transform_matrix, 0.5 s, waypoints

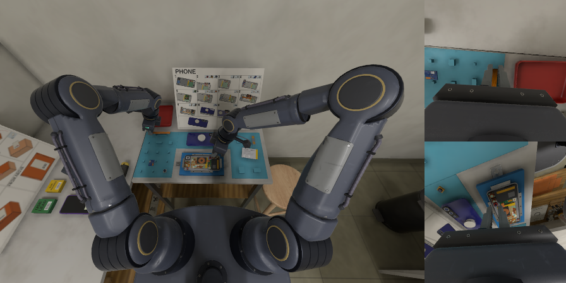R 400 -10 828, 1 29 -96, -97 23 6, 12. L 543 313 795, 1 29 -96, 100 -2 1, 12. Base. Head 0 56. Camera 44 1 1444, 56 0 -83, 0 -100 0
right matrix: -0.235 -0.972 0.007 0.400 -0.928 0.227 0.295 -0.010 -0.288 0.063 -0.956 0.828; gripper: 0.012
left matrix: 0.015 1.000 0.011 0.543 0.957 -0.018 0.290 0.313 0.290 0.006 -0.957 0.795; gripper: 0.012
base: 0.000 0.000 0.000
head: 0.000 0.977

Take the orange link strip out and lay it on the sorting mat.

right matrix: -0.014 -1.000 0.005 0.382 -0.939 0.015 0.345 0.022 -0.345 0.000 -0.939 0.806
left matrix: 0.009 1.000 0.001 0.542 0.957 -0.009 0.291 0.312 0.291 -0.002 -0.957 0.795; gripper: 0.009
